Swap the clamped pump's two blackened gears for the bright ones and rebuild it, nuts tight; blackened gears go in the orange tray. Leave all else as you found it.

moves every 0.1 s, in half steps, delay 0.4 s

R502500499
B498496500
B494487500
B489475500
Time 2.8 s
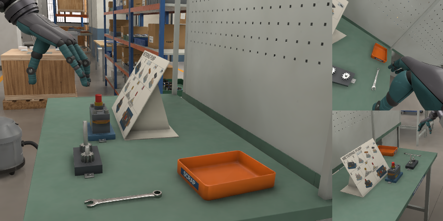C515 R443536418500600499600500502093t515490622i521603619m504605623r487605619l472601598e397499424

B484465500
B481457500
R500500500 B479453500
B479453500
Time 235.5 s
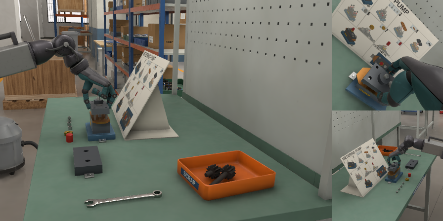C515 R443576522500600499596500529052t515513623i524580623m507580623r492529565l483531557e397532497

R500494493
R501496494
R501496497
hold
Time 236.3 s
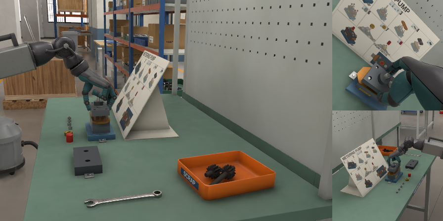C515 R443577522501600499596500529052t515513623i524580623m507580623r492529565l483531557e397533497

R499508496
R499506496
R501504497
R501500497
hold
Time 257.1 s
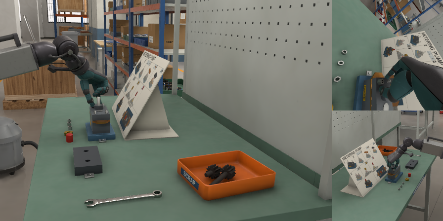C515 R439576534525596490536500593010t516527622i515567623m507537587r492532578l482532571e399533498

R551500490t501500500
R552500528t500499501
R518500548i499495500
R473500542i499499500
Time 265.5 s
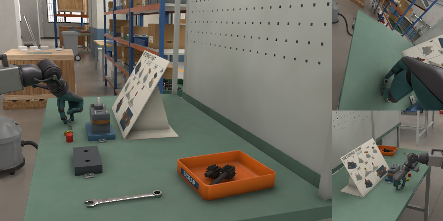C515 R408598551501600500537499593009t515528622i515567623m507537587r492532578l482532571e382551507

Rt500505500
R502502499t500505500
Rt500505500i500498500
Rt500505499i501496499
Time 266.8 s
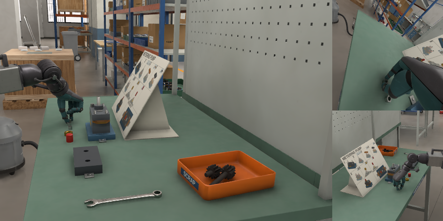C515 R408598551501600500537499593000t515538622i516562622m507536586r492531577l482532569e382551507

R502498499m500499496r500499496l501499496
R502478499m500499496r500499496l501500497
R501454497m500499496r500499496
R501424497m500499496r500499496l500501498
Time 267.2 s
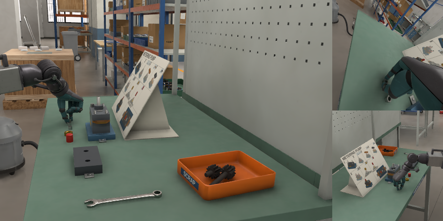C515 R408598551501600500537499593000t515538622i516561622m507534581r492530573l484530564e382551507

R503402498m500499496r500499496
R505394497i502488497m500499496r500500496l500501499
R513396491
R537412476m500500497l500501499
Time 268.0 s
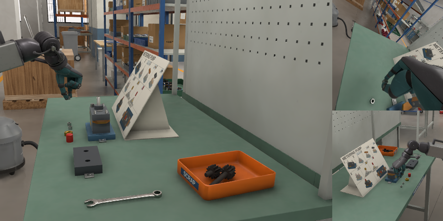C515 R409572550502600500537499593000t515538622i516561622m507532572r492528566l483531558e383529507

R588500422
R586500416
R582504417
R574518420
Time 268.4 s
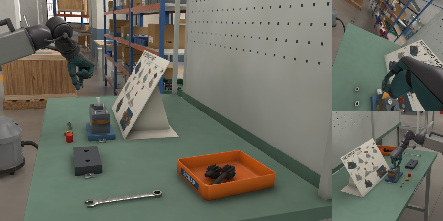C515 R422563541501600501537499593000t515538622i517561622m507532570r492528564l483531556e397521498

R562532427
R540542452
R516542480
R504526495
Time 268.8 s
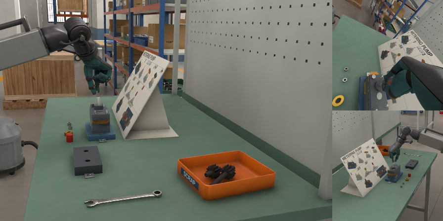C515 R442564522501600500537500593000t515538622i517561622m507532570r492528564l483531556e413521485

hold
hold
hold
hold
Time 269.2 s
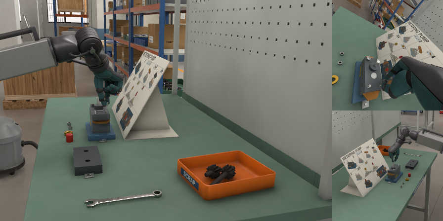C515 R451572512500600500536500593000t515538622i517561622m507532570r492528564l483531556e421528477

R501502497
R501504497502500499500
R501506497
R501508497
R501508497
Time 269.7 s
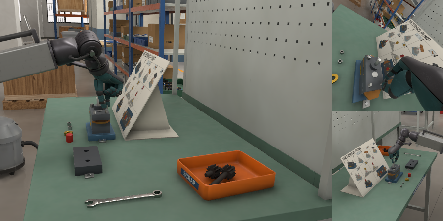C515 R451573512501600499537500593000t515538622i517561622m507532570r492528564l483531556e421529477

R501506497
R502504499
R502504499t503512496i501488497
hold
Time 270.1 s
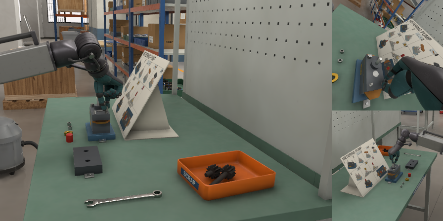C515 R451574512501600500537499593000t515538622i517561622m507532570r492528564l483531556e420530476

hold
hold
R501500497t502510497i501492498
R501502497t500503499i500497499r500500499
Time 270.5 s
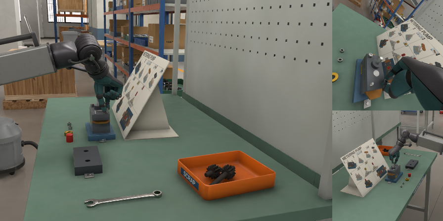C515 R451575512501600500537499593000t515538622i516561622m507532570r492528564l483531556e420531476

Rt500499500i500501500r500501500
Rr499500500
Rt500499500i500501500r500500499
Ri500501500r500500499
Rt500497500i499503501
Rt500492500i499507501m500500503r500500503l500500502
Rm500501507r500501506l500499506
Ri500503500m500500509l500500510
Rm500503510r499502509l500500508
R491500494i500499500l500501507
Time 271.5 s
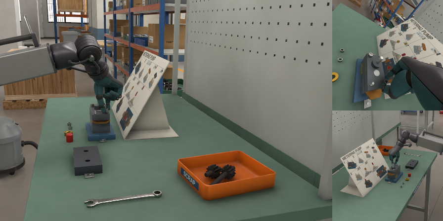C515 R451576512501600500537499593000t515534623i516564622m507532570r492529564l483531556e420532476

R473502484m500502505r499501506l500501506
R483502478m500501503r500501503l500501502
R521500474m499502504l500501502
R547500495i500498500l500501502
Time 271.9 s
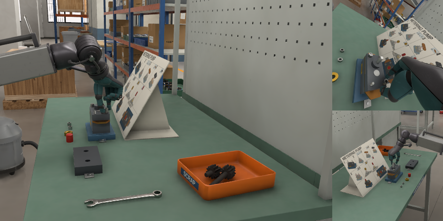C515 R451576512501600500537499593008t515528622i515568623m507533579r492530572l482531564e420532476

R552502528i499495499
R518500548i499495499
R474500541i500499500
R451498506t500501499
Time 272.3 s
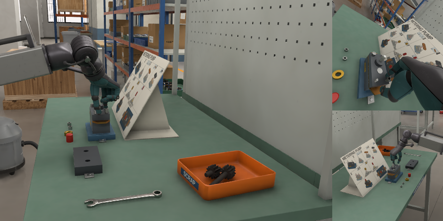C515 R450576509502600500536499593012t515528622i516573623m506536586r491531578l482532569e418532474

R455498465t506506499
R486500447
R529500454
R549500491
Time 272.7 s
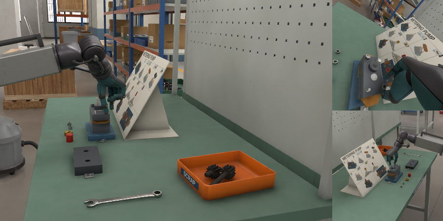C515 R453576516501600500537500593014t510523623i515566622m506537587r491531578l482532570e422532480

R552500528t500499500
R518500548i499496499
R474500541
R451500506
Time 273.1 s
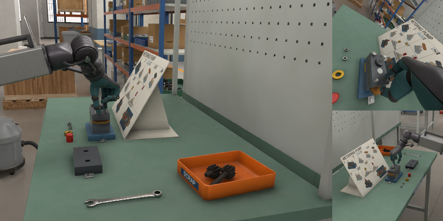C515 R450576509502600500536499593011t515529622i517572623m506537587r491531578l482532570e418532474

R455500465t506506499i500501500
R486498447t504506499
R529498454t501502500
R548500489
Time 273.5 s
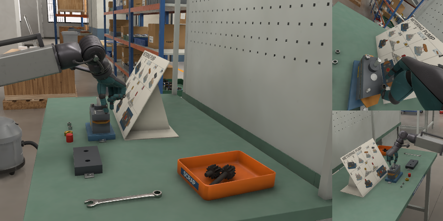C515 R451576516501600500537500593015t509521623i515566622m506537587r491531578l482532570e422532480

R551502526
R518500548i499495500
R474500544i500499500
R452498508
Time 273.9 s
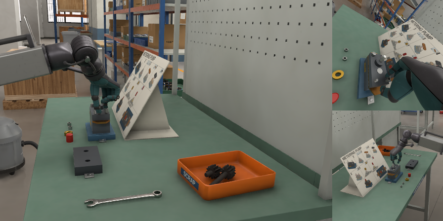C515 R450576509502600500536499593012t515528622i516573623m506537587r491531578l482532570e418532474

R453500466
R486500447t505506499
R528500452t501502500
R550500488
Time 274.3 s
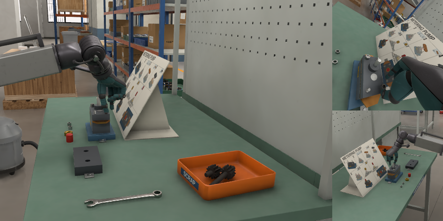C515 R453576516501600500537500593014t510523623i515567623m506537587r491531578l482532570e422532480

R549500527t499500500
R518500548i499495500
R476500543i500499500
R452498508
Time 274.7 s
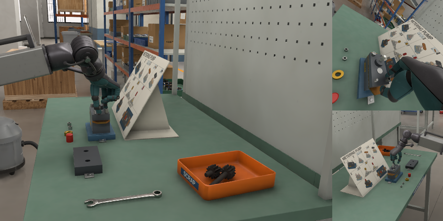C515 R450576509502600500536499593011t516529622i516573623m506537587r491531578l482532570e418532474

R453498466t506505499
R485500448t506506499
R528500455t502501500
R548500489t500500501
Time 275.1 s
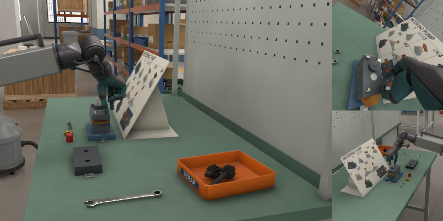C515 R453576515501600500537500593013t509524623i515567623m506537587r491531578l482532570e422532480

R551500526t499499500
R519500547t499500500i499496500
R476500543
R452500508
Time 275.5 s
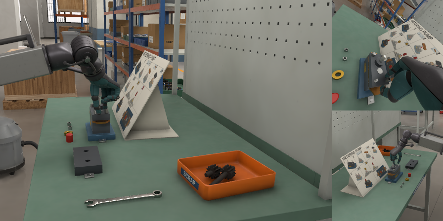C515 R450576509502600500536499593011t516528622i517572623m506537587r491531578l482532570e418532474

R453500466t507505499
R485500448t506506499
R528498452t501502500
R550500488
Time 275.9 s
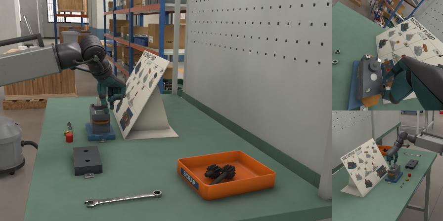C515 R453576516501600500537500593014t509523623i515567623m506537587r491531578l482532570e422532480

R551500526t499500500
R518500548
R473500542
R452500508
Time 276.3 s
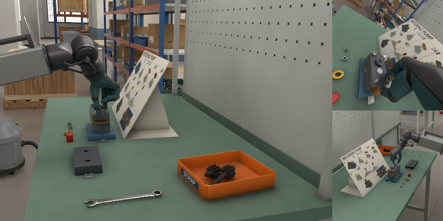C515 R450576509502600500536499593011t516529622i516572623m506537587r491531578l482532570e418532474

R455498465t506505499
R486498447t505506499
R527500453t501501500
R549500491
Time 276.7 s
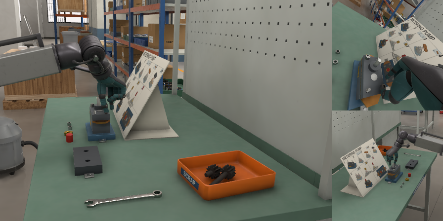C515 R451576516501600500537500593015t509522623i515567623m506537587r491531578l482532570e422532480

R551502526
R519500547
R474500541
R452498508
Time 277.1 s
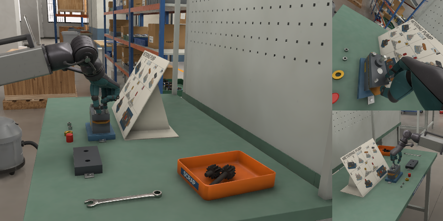C515 R450576509502600500536499593011t515528622i516572623m506537587r491531578l482532570e418532474

R453500466t506505499
R485500448t505506499
R529500454t501502500
R544500473
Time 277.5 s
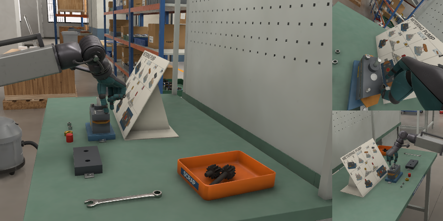C515 R451576516501600500537500593015t508522623i515567623m506537587r491531578l482532570e422532480

R533500481
R511500491i500493499
hold
Ri500499500
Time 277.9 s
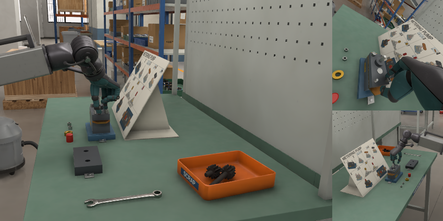C515 R450576509502600500536499593012t515529622i516573623m506537587r491531578l482532570e418532474

Ri500501501
R502500503
R513500527i500502500
R518498553
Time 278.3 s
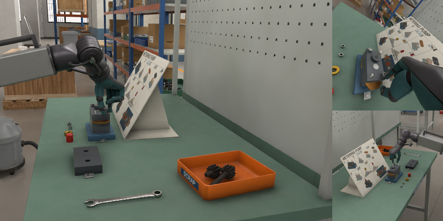C515 R453576507501600500537499593008t515528622i515565622m506537587r491531578l482532570e422532472

R493498550i500501500
R460500527
R451500484i500499500
R463500452t510506499
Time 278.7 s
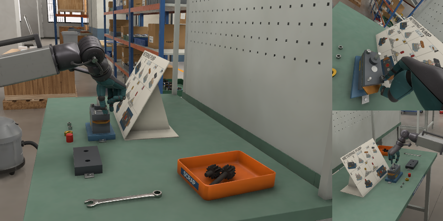C515 R454576509501600500537499593009t515529622i515567623m506537587r491531578l482532570e423532474

R506500448
R544500468t501501500
R552500509t499499500i499499500
R538500539i499495499
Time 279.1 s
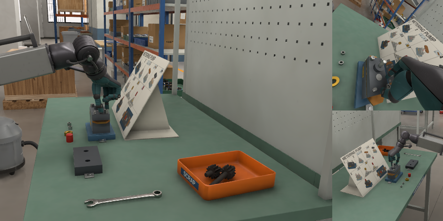C515 R448576513502600500536499593011t514527622i515567623m506537587r491531578l482532570e418532479

R496500548
R460500527
R451498484
R465498454t507508499
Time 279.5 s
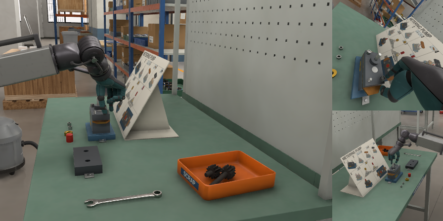C515 R454576511501600500536499593009t515528622i515568623m506537587r491531578l482532570e423532475

R507500450t502504500
R544500468t501501500
R552500509i499500500
R540502538
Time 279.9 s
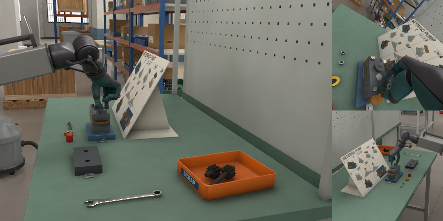C515 R449576514502600500537500593012t513525622i515566622m506537587r491531578l482532570e418532479

R496500548
R459498529
R451498487
R466500453t506507499
